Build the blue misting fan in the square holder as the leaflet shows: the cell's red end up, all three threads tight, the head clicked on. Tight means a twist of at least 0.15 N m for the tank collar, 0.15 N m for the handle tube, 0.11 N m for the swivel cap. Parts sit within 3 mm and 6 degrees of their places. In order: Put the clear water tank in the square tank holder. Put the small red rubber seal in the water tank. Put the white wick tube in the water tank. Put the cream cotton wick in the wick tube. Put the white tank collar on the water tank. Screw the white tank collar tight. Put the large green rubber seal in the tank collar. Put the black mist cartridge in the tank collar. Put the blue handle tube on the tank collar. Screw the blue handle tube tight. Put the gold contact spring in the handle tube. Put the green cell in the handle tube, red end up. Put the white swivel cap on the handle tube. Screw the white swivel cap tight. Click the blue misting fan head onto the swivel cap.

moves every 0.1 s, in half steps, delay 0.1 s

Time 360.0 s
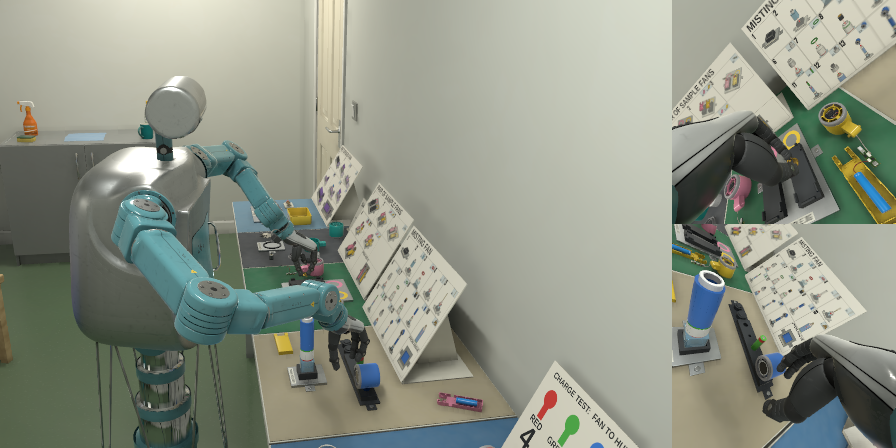C519 R515695577500600500571500571044t515517624i523576625m506576625e452630507 L485700709500600500405500469001t515464624i516441625m507456570e421625760

L529484392500520500500e585540460
L524480390500522500500e586534453
L519478390500522500500e585532445
L515478389500520500500e580530440
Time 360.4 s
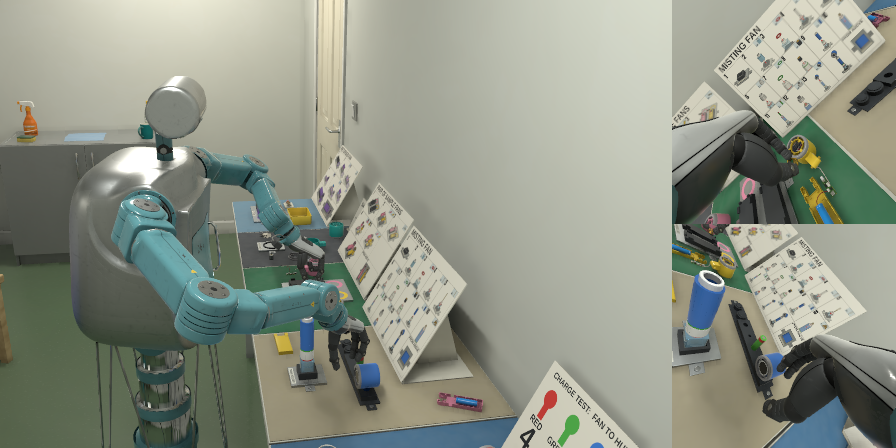C519 R515695577500600500571500571044t515517624i523576625m506576625e452630507 L491696683500600500401500486001t515464624i516441625m507456570e443636749

L513474390500520500500e579524432
L507470391498522501500e573518429
L502470391498522501500e570514423
L499468390500520500500e568510418
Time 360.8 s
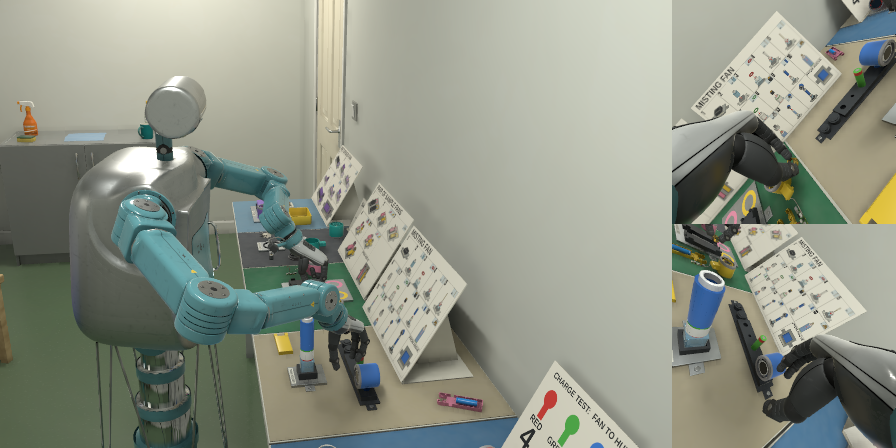C519 R515695577500600500571500571044t515517624i523576625m506576625e452630507 L493691663500600500400500499001t515464624i516441625m507456570e456640738

L498466391500520500500e562504411
L498466391499522498500e555500410
L497468389499522498500e549496406
L495472390500522500500e541494404
